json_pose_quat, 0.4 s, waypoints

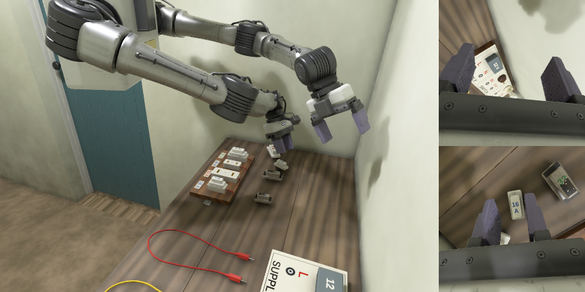R 542 68 96, 34 -33 -88, -69 -73 0, 32. L 641 -188 288, 46 -32 -83, 64 -52 56, 86. Base. Camera 422 -806 570, -12 87 -48, 99 13 -1
{"right": {"position": [0.542, 0.068, 0.096], "rotation": [0.091, 0.901, -0.357, 0.227], "gripper": 0.032}, "left": {"position": [0.641, -0.188, 0.288], "rotation": [0.258, 0.861, 0.414, 0.145], "gripper": 0.086}, "base": [0.000, 0.000, 0.000]}

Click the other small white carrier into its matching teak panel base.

{"right": {"position": [0.541, 0.069, 0.053], "rotation": [0.089, 0.901, -0.357, 0.230]}, "left": {"position": [0.641, -0.188, 0.287]}}
